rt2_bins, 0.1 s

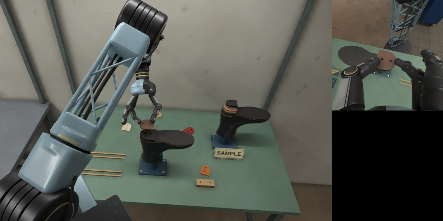R 388 -474 346, -65 33 -69, 46 89 0, 37, tips 0 -32 176, 30 95 176, 0 29 178, -30 96 176. Base. Camera -291 -71 1151, 58 -44 -69, -58 -82 4

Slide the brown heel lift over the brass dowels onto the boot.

0 127 128 127 128 128 128 217 128 128 128 128 128 128 128 128 128 128 128 128 128 128 128
